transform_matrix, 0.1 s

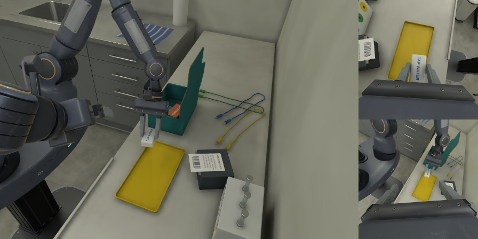R 400 -72 365, -18 71 -68, 83 48 28, 110. L 431 177 116, 14 -49 -86, -98 -17 -6, 41. Base. Camera 714 -368 720, -23 72 -66, 93 36 6
right matrix: -0.529 0.829 -0.181 0.400 0.514 0.483 0.709 -0.072 0.675 0.282 -0.681 0.365; gripper: 0.110
left matrix: 0.121 -0.983 0.135 0.431 -0.852 -0.173 -0.495 0.177 0.510 -0.056 -0.858 0.116; gripper: 0.041
base: 0.000 0.000 0.000

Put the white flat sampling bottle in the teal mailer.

right matrix: -0.529 0.829 -0.180 0.400 0.514 0.482 0.709 -0.072 0.675 0.283 -0.682 0.365
left matrix: 0.188 -0.967 0.173 0.416 -0.839 -0.249 -0.483 0.224 0.510 -0.055 -0.858 0.135; gripper: 0.039
